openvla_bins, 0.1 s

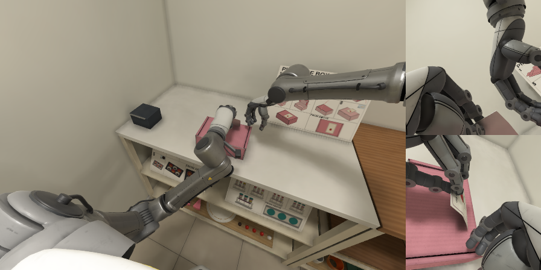R 225 -44 676, 10 82 57, -53 -44 72, 40, tips 14 22 134, 25 79 136, 6 79 135, -11 79 131. L 117 -73 659, 30 -11 95, -20 96 17, 0, tips 18 -44 133, 25 -55 135, 6 -57 135, -11 -52 130. Base. Head 25 43. Camera 1429, 0 -73 -69

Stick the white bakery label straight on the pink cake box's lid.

128 128 128 128 128 128 99 128 128 128 128 128 128 128 128 128 128 128 128 128 130 130 128 125 125 0 128 128 128 128 128 128 128 128 128 128 128 128 128 128 128 128 128
